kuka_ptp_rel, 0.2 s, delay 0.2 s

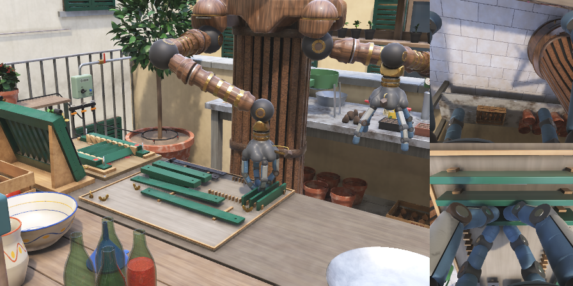R joints 4 91 -114 99 86 -65 155, 534 149 47, 0 0 -100, 52 -86 0, 16, tips 0 -18 179, 18 0 180, 0 18 180, -18 1 180. L joints 105 81 -83 131 87 -101 154, 395 550 244, 0 0 -100, 63 -77 0, 195, tips 0 110 179, 110 0 179, 0 -110 179, -110 0 179. Torso joints 398. Base. Camera 2086 582 728, -89 -35 -31, -37 93 1

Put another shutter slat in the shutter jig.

R: PTP_REL {A1 0.10, A2 0.16, A3 0.18, A4 0.18, A5 0.12, A6 -0.15, A7 0.01}
R: GRIP(0.1)
R: SET_thumb({thumb_x 0.0, thumb_y 2.5, thumb_z -1.5})
R: SET_index({index_x -3.6, index_y 0.2, index_z -2.1})
R: SET_middle({middle_x 0.4, middle_y -4.4, middle_z -2.3})
R: SET_ring({ring_x 3.5, ring_y 0.1, ring_z -1.7})
L: PTP_REL {A1 0.02, A2 0.00, A3 0.01, A4 0.05, A5 0.00, A6 0.00, A7 0.03}
